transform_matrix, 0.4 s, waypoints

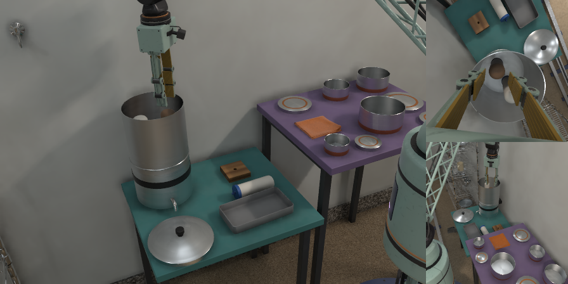R 870 13 386, 0 0 -100, -20 98 0, 58. Base. Camera 111 1046 983, 42 -74 -53, -88 -47 -6
matrix: -0.979 -0.203 -0.002 0.870 -0.203 0.979 -0.001 0.013 0.002 0.000 -1.000 0.386; gripper: 0.058
base: 0.000 0.000 0.000

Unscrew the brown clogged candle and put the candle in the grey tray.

matrix: -0.979 -0.204 0.001 0.870 -0.204 0.979 -0.001 0.013 -0.001 -0.001 -1.000 0.307
